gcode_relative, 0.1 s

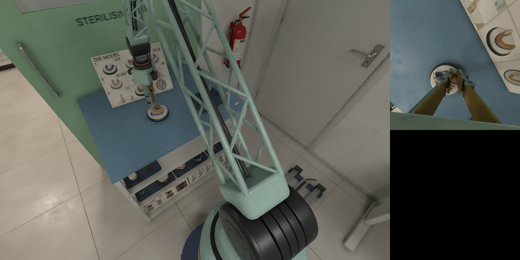R 842 -93 65, 0 0 -100, 68 -73 0, 14. Base. Camera 42 165 761, 52 -37 -77, -58 -81 0

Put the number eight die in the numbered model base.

G91 G1 X0.0 Y-0.2 Z-0.6 A0.0 B0.0 C0.0 S8.4
